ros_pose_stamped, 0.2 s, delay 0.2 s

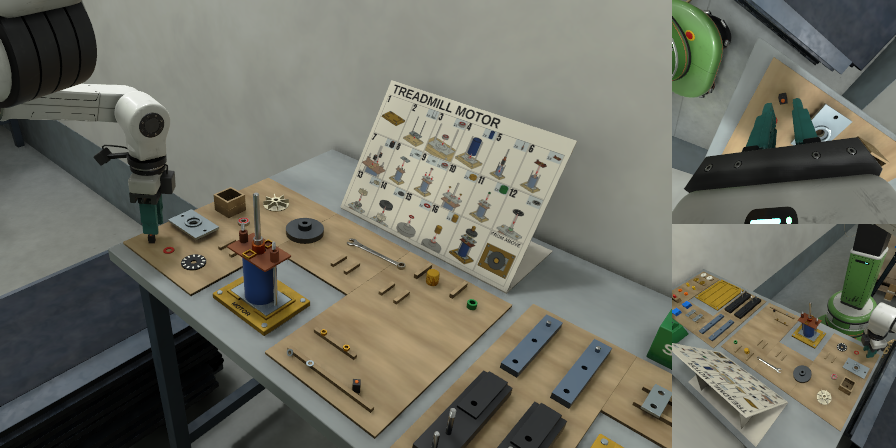R 587 286 45, -4 5 -100, 73 69 0, 26. Base. Camera 112 -620 686, 63 56 -55, 68 -73 3
pose: {position: {x: 0.5872, y: 0.2857, z: 0.0455}, orientation: {x: -0.397, y: -0.917, z: -0.014, w: 0.028}}
gripper: {position: 0.0261}
base: {forward: 0.0000, left: 0.0000, turn_left: 0.000}

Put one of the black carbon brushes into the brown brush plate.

pose: {position: {x: 0.5887, y: 0.2855, z: 0.0336}, orientation: {x: -0.391, y: -0.920, z: -0.017, w: 0.032}}
base: {forward: 0.0001, left: 0.0001, turn_left: 0.000}
